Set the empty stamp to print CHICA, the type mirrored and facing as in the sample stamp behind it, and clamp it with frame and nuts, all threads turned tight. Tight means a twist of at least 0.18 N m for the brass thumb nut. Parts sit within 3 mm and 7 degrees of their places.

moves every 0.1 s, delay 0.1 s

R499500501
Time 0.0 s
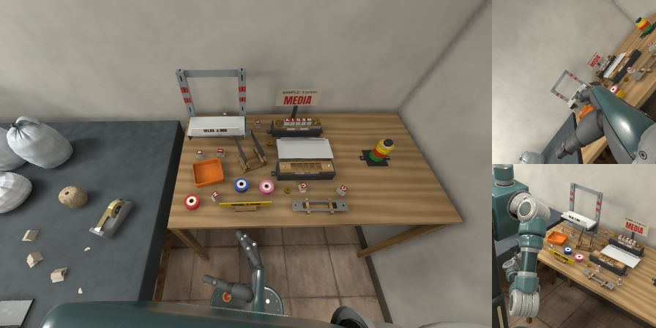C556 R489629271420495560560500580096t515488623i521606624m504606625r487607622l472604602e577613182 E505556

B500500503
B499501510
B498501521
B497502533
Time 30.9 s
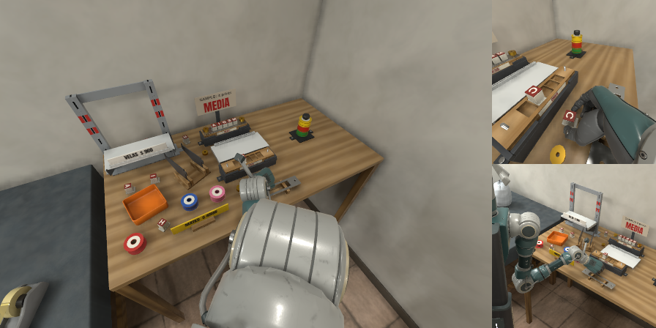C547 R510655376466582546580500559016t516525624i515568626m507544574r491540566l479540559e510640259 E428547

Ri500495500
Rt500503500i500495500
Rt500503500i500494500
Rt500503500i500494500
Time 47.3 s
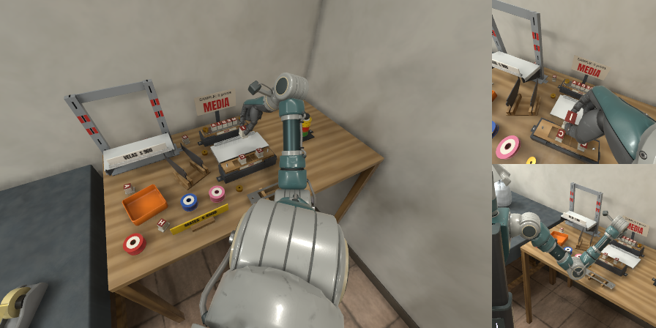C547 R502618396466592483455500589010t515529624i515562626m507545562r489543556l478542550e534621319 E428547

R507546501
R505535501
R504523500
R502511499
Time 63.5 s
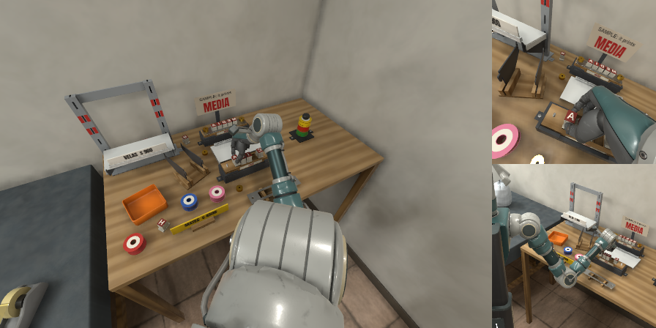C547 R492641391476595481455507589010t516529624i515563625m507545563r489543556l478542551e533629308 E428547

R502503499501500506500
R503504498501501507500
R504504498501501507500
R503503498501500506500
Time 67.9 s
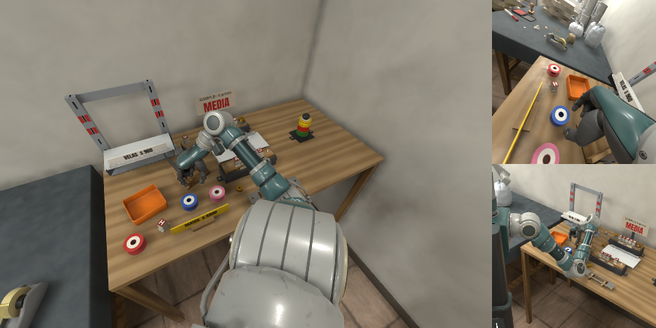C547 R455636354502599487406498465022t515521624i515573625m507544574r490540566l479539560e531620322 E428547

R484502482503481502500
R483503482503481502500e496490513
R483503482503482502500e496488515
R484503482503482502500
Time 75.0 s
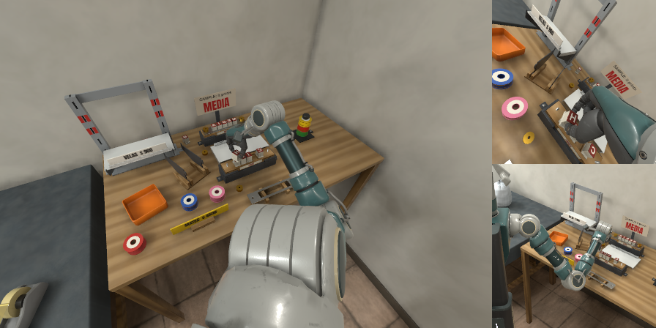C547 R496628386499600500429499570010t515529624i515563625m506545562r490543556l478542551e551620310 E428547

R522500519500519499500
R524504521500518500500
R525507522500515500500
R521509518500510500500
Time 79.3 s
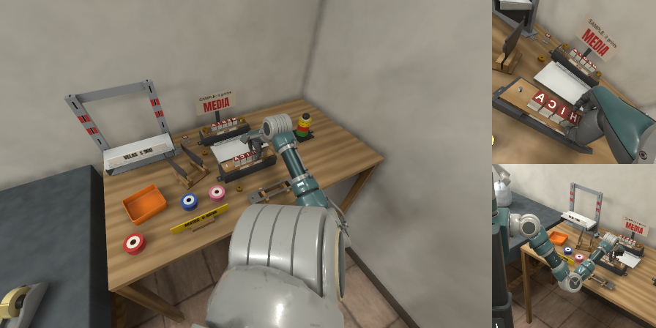C547 R510643400500600500455500589019t515522624i515571625m506543569r490541560l478540554e550622307 E428547

R500488499m500499504r500499505l501500503
R501479496m500500502l500501503
R507480485m500501502l500500502
R515487472t500501500r500500501
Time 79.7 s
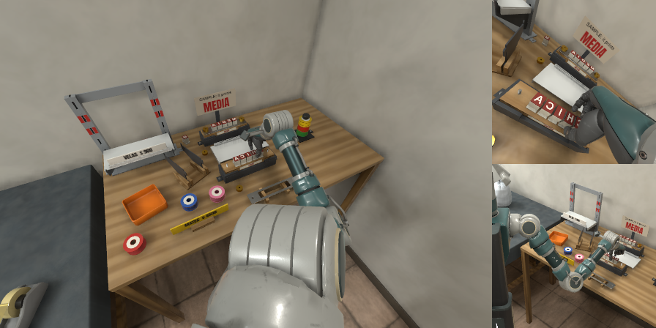C547 R511636397500600501455500589020t515522624i515571625m506543573r490540565l478540559e552621306 E428547

R521497461499501501500t500505499i500495499m500501500r499500500
R524505456t500501500i499500500m500500501r500500501
R525510454
R524512455i500502501m500500501
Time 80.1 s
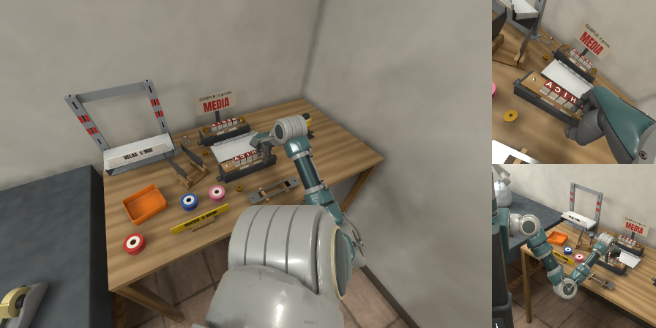C547 R521637380500600500456500590018t515524624i515570625m506543574r490540566l478539559e558625289 E428547

R521517461
R517520468i500499500
R510520478
R505516488500501500500e495504482
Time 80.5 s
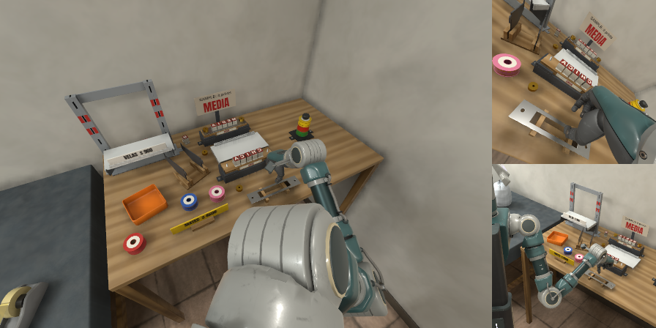C547 R528644367499600500456500590019t515524624i515571626m506543575r490540566l478539559e559626272 E428547

R502509495e495503493
R500503498
hold
hold
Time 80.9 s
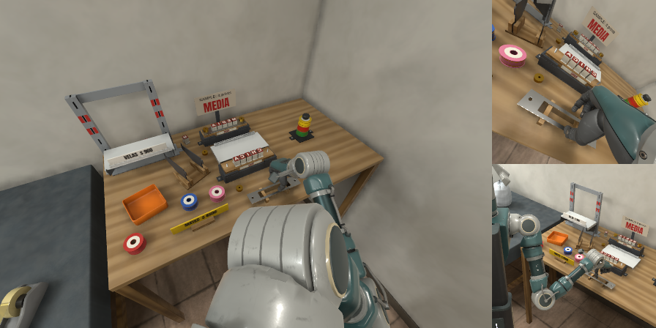C547 R530647365499600500456500590018t515524624i515571626m506543575r490540566l478539559e558627269 E428547

hold
hold
R498500500
R497500500
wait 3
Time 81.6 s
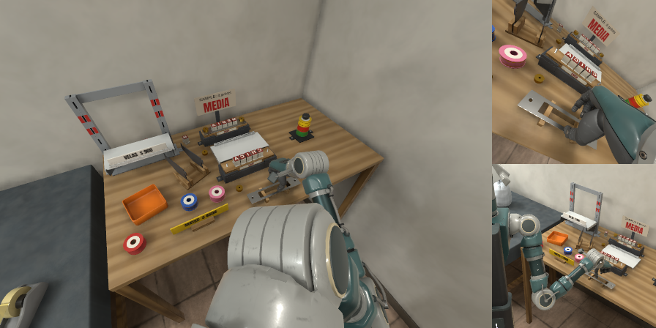C547 R529648365499600500456500590018t515524624i515571626m506543575r490540566l478539559e558627269 E428547

R499501499
R499502499
R498504499500499499500
R498505499
R498505499
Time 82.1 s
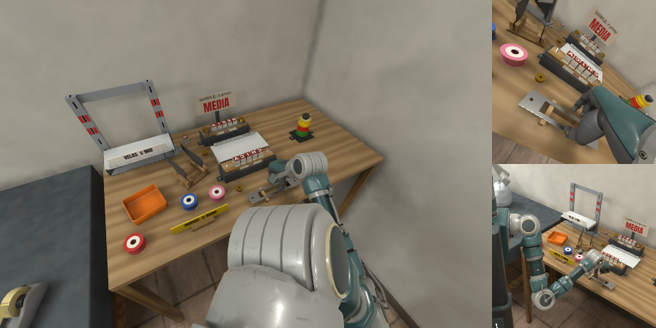C547 R529650365500600500456500590018t515524624i515571626m506543575r490540566l478539559e558628269 E428547

R498504499
R498504500
R499505500
R499505499500499500500
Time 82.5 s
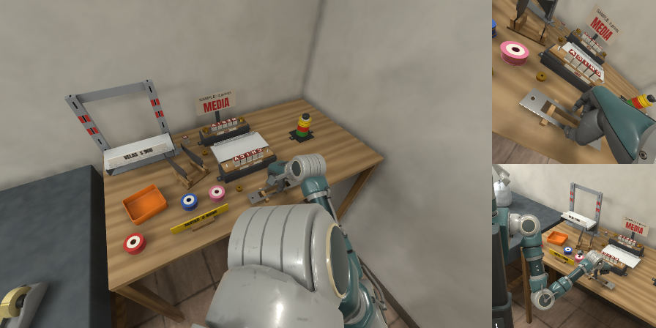C547 R528652365500600500456500590018t515524624i515571626m506543575r490540566l478539559e557628268 E428547

R499505498
R499505499
R499505499
R499499499
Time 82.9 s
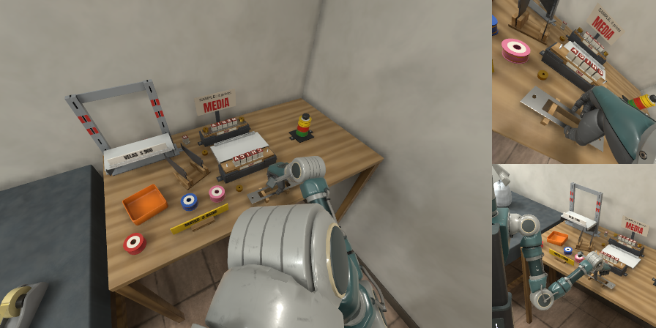C547 R528653366500600500455500589018t515524624i515570625m506543575r490540566l478539559e557628268 E428547

hold
R499500500
hold
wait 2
Rt501495500i500504500
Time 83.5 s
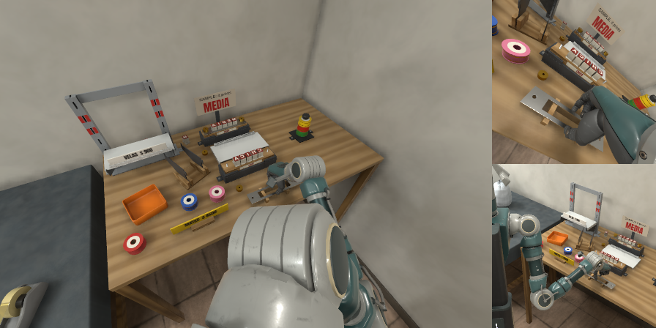C547 R528652365500600500455500589019t515523624i515571625m506543575r490540566l478539559e557628268 E428547

Rt501488500i500511500
Rt501486500i500511500
Rt500493500i500506500
hold
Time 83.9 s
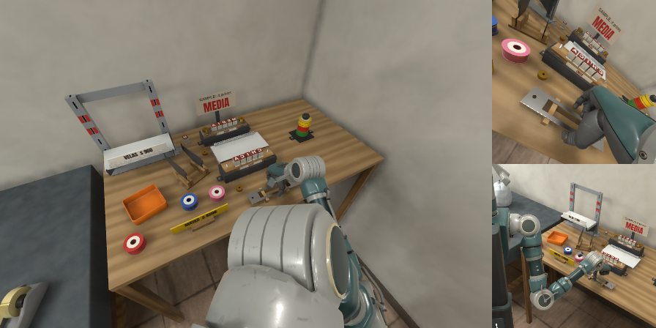C547 R528653365500600500455500589035t515512624i515581626m506544575r490540566l478539559e557628268 E428547

Rt499502500
hold
R499502500t500501500
R499505499
R499505499
R499503499
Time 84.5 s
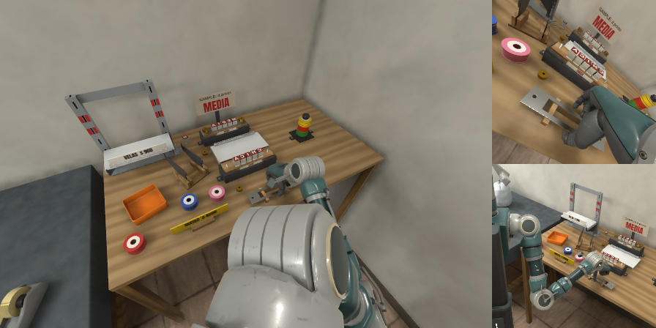C547 R528654365500600500455500589035t515513624i515581626m506544575r490540566l478539559e556628267 E428547

R499502500
Rt500504500i500496500
Rt500509500i500491500
Rt500502500i500498500
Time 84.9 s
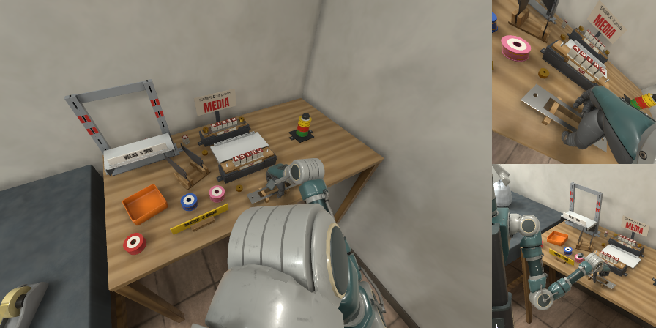C547 R528655365500600500455500589029t515516624i515577626m506544575r490540566l478539559e556628267 E428547

Rt500510499i501491499m500500498r500500498l501500499
Rt501517496i502483496m500500497r500500497l501500497
Rt502527493i503474493m500500497
Ri503476493m500500497r500500497l500500497
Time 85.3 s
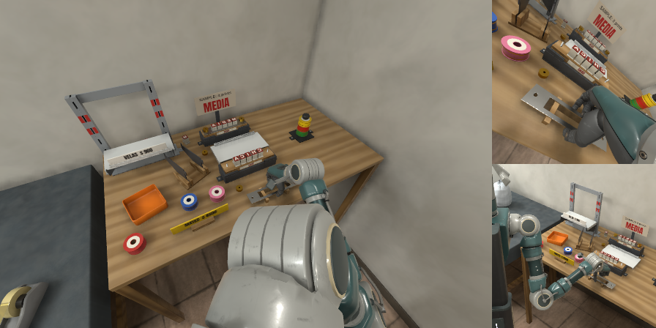C547 R528655365500600500455500589024t515520624i515574625m506544572r491540564l479539557e556628267 E428547

Rt502525494i503475493m500500497r500500497
Rm500500497l500500498
Rm500500497r500500497l501501498
hold
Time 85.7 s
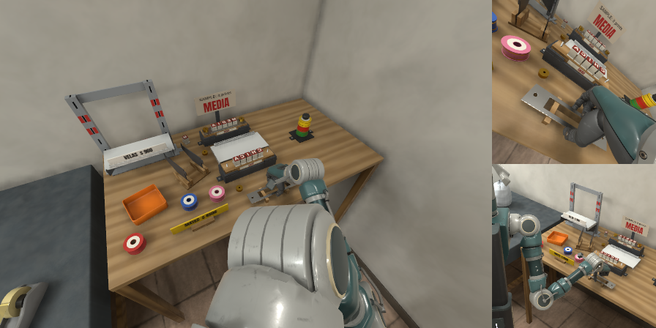C547 R528655365500600500455500589023t515520624i516573625m506544568r491540561l479540554e556628267 E428547

R499496499m500500497r499500497l500501498
R499487499
R499475501m500500497r500501498l500500498
R495466506498500499500
